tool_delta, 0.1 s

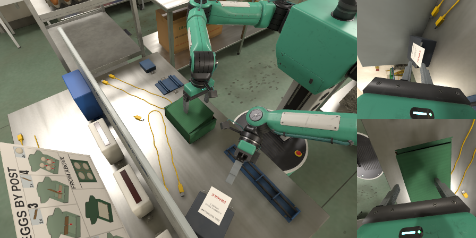R 62 635 535, -5 100 -4, -83 -6 -56, 96. L 148 612 214, -48 45 -75, 24 89 38, 23. Base. Camera 726, -2 81 59, 100 2 0

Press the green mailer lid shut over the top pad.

R500498508501500500499 L500500500 B500500500
